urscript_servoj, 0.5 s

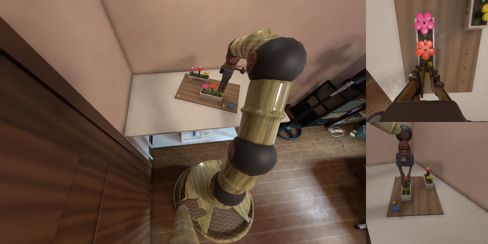R joints 19 19 17 82 0 61 -82, 622 -206 108, 0 0 -100, 88 -47 0, 12. Torso joints 14. Camera 44 177 730, 50 -9 -86, -18 -98 0
servoj([0.3398, 0.3314, 0.3039, 1.4385, 0.0078, 1.0597, -1.4246])
rq_move(233)
set_torso([0.014])

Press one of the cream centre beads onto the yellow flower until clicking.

servoj([0.3408, 0.3346, 0.3022, 1.4354, 0.0094, 1.0678, -1.4260])
rq_move(213)
